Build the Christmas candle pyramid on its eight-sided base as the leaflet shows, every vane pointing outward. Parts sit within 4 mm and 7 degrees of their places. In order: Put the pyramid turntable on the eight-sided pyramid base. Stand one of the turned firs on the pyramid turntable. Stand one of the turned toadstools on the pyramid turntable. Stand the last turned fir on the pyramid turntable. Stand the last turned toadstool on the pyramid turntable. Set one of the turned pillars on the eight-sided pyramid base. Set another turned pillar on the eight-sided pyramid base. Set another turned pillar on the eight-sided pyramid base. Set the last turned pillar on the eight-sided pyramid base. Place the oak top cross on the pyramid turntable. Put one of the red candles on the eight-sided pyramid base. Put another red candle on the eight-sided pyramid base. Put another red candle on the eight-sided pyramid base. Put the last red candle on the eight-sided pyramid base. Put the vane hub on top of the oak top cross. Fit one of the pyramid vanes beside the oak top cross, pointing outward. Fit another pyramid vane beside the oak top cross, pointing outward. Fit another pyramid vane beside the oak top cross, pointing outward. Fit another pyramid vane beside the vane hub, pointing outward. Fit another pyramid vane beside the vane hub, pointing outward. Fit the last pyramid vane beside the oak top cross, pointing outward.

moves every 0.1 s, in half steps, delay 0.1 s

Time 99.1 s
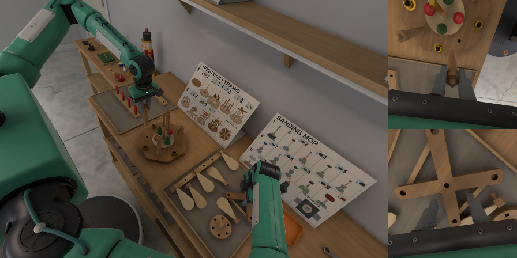C548 R581683317500600500495500400052e548610232 L468648395500600501426501433020e392567443

L501534480e526514497
L496520498
L496506502
L498498500500502498500
L498498500
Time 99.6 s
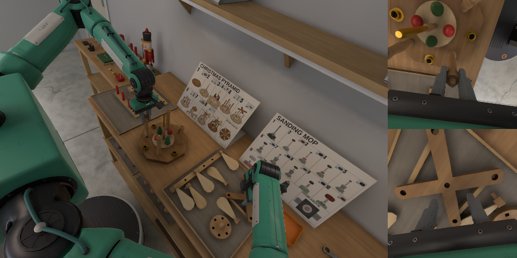C548 R581683318500600500495500400052e548610232 L469655388500600500426501433020e399569442

hold
hold
hold
L496498502
hold
L496500502
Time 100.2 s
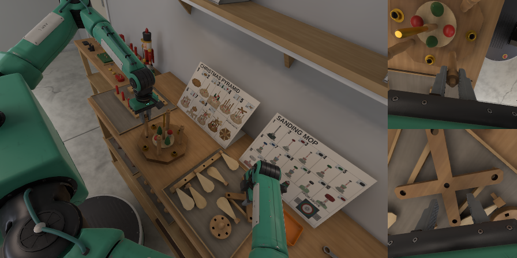C548 R581683317500600500495500400052e548610232 L469655388501600500426501433020e399570442

hold
hold
hold
L498502500
L498508502500498502500
L498512502
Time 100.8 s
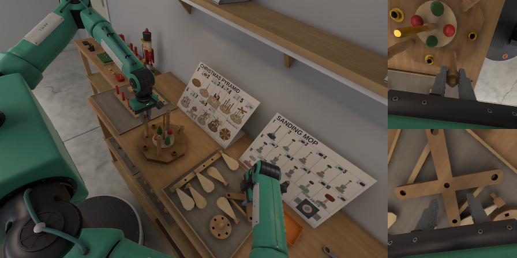C548 R581683317500600500495500400052e548610232 L469656388501600501426501433020e399570442

L498516500500500500500
L496518500
L496516500
L496508500
hold
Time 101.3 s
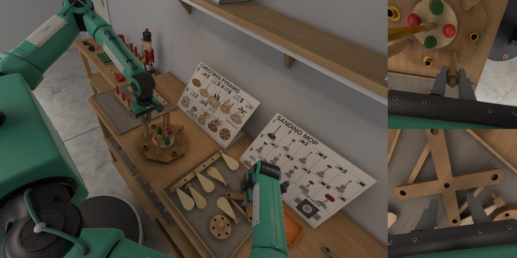C548 R581683317500600500495500400052e548610232 L469660389500600500426500433020e400572443

hold
R498508506 L498500500500500500516
R495520510 L498496500
R496526508 L498484500
R498524502 L498466500
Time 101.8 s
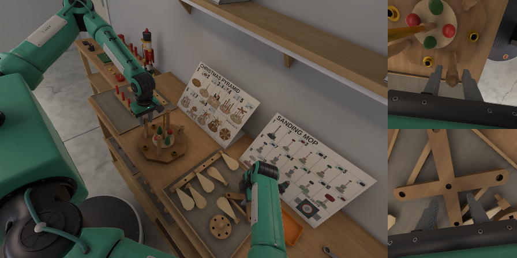C548 R581686319500600500495500400052e548611233 L469660389500600501426500433036e401572443

R496514500 L496446500e486474495
R496502500500500500460 L496432506500500500506e480466493
R498496500500500500460 L483436525504500504500
R498496500500500500460 L469450552508500508500
R498496502500500500473 L456474576511500511500
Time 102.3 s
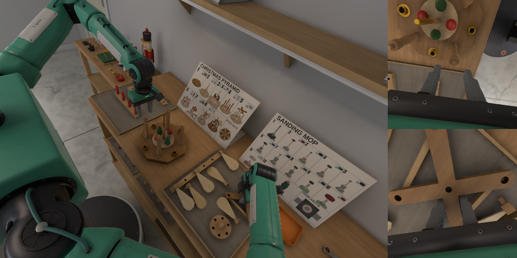C548 R581689319500600500495500400026e548612234 L467645392498600503426500433042e395566442

L447500591515500515500e451498511
L443520595519500517500e461502508
L445530593521500517500e471508508
R498498498 L449542585519502517500e481516511
R498494498 L456552576517500515500e491522512
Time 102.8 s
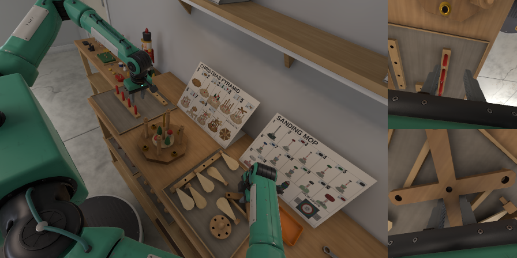C548 R581689319499600500495500400025e548612234 L454648416484597517426500433042e383565444

R496482500 L465564558513500511500e501528510
R496466502 L472568538508500506500
R490448505 L481556521e501542514
R477436511 L489540509502500502500e501548516
R459428522 L494520504e501532510
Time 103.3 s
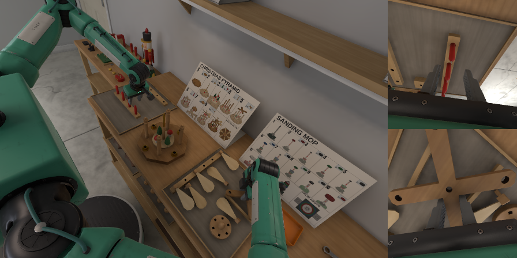C548 R580683319499600500495500400025e548610233 L447663428477594525426500433042e381573448

R444430533
R428434542
R419438546 L498500498
R415438549
R415436551500502500500
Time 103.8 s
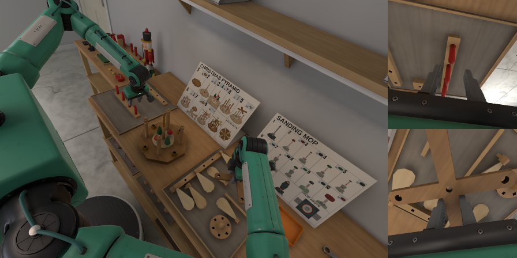C548 R563664330500600500495500400025e549605237 L447666428476594525426499433042e381577449

R417436549e509474553 L498498500
R419434550e507466552
R419432550
R421430550500502500500
R425428552
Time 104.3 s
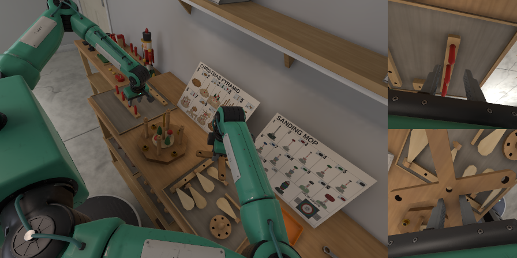C548 R541646343500600500494500400025e551597249 L447666428477594525426499433042e380578449

R425430550
R427428550502502502500
R429426552
R429426552500502500500
R429426550500504500500e482450577
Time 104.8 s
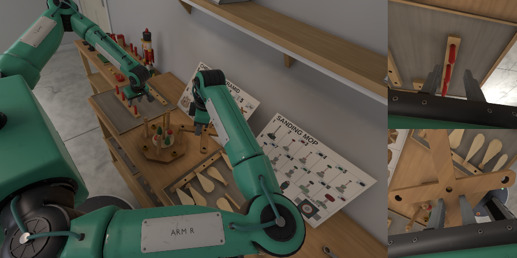C548 R522627358500600500492500400025e550588268 L447666428476594525426499433042e380578449

R429426550e478448575
R429430550502502500500
R427438552502502500500
R425446554
R423464554500502500500
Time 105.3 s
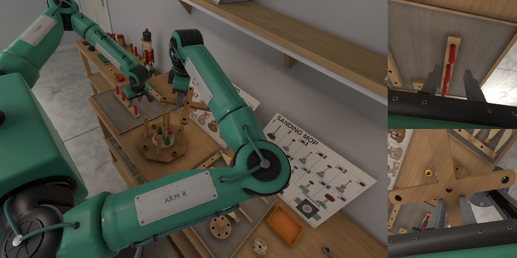C548 R503609372500600501489501401025e544575288 L446666429476594525426499433042e381577449

R423486554500504500500
R433522546
R448552537502502500500e481516547
R465572524e492526532
R479578513
